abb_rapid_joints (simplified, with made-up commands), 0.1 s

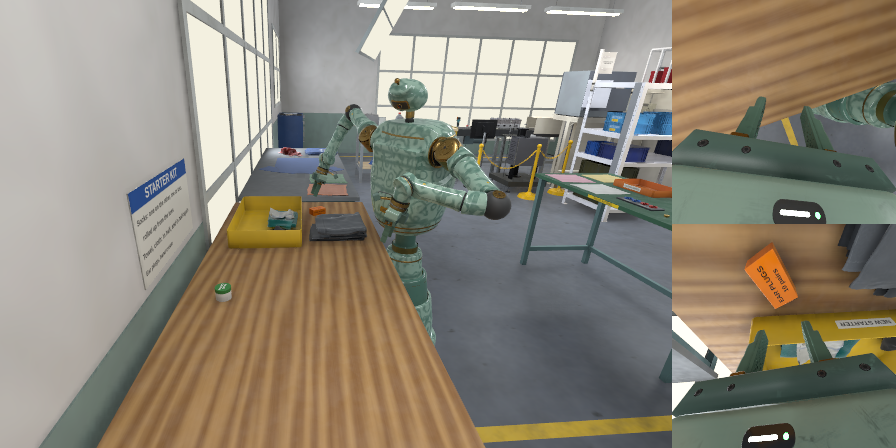R joints 45 120 -103 116 80 -11 -157, 164 -594 929, 34 -9 -94, 27 96 1, 48. L joints 40 66 -47 137 101 -98 31, 337 231 999, 13 -24 -96, -87 -49 1, 50. Torso joints 397. Base. Camera 1181 1149 1518, -52 -77 -36, -83 55 2
T_ROB_R: MoveAbsJ [45.2,120.5,-102.7,115.6,79.7,-10.6,-156.8], v10, fine, tool0;
T_ROB_R: g_MoveTo 48.1;
T_ROB_L: MoveAbsJ [40.1,66.4,-47.3,136.9,100.5,-98.3,31.0], v10, fine, tool0;
T_ROB_L: g_MoveTo 49.5;
Set_torso [396.9];
Set_base [0.0,0.0,0.0];

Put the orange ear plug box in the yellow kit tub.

T_ROB_R: MoveAbsJ [44.0,118.7,-105.7,113.9,78.2,-5.7,-160.7], v150, fine, tool0;
T_ROB_R: g_MoveTo 62.1;
Set_base [-0.1,0.0,0.0];
